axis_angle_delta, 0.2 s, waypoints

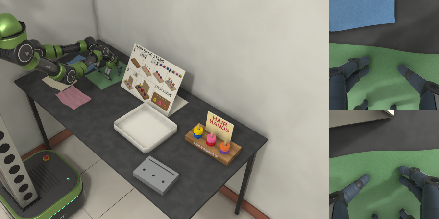R 699 -62 797, -2 0 -100, -100 7 2, 55, tips 0 -36 145, 12 36 146, -12 36 147. L 707 56 797, -2 0 -100, 100 -6 -2, 54, tips 0 35 145, 12 -36 146, -12 -36 147. Base. Camera -388 -1565 2214, 52 50 -69, 69 -73 0

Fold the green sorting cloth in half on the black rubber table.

right position: -0.1 0.0 -0.5; rotation: 0.03 0.99 0.10 0.9; gripper: 4.9; thumb: 0.0 0.6 0.0; index: 0.0 -0.5 0.0; middle: 0.0 -0.5 -0.1
left position: -0.1 0.0 -0.5; rotation: 0.01 1.00 -0.09 0.8; gripper: 5.4; thumb: 0.0 0.1 0.0; index: 0.0 0.0 0.0; middle: 0.0 0.2 0.0
base: 0.0 0.0 0.0
